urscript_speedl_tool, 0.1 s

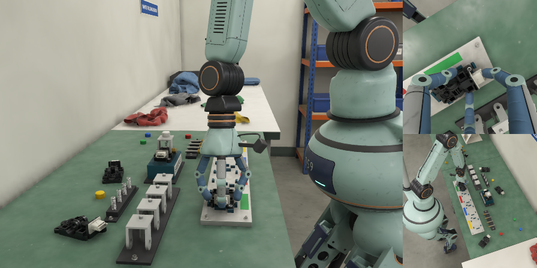R 39 331 678, -1 98 -20, -90 -9 -42, 55, tips 0 -36 146, 30 17 146, -31 17 146. Base. Camera 364, 0 27 96, 100 2 0

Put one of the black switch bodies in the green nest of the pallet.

speedl(in_tool([0.000, 0.000, -0.005, 0.00, 0.00, 0.00]), a=5)
rq_move(184)
set_thumb([0.000, -0.042, 0.010])
set_index([0.041, 0.025, 0.010])
set_middle([-0.040, 0.036, 0.018])
set_base([0.000, 0.000, 0.00])
